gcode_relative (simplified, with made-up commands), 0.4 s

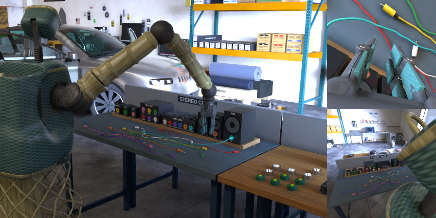R 701 -629 96, 3 0 -100, -14 99 0, 30. Camera -1292 -1556 711, 83 51 -22, 53 -85 1

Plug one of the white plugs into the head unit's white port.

G91 G1 X13.2 Y90.0 Z-3.4 A0.1 B0.1 C14.5 S29.7
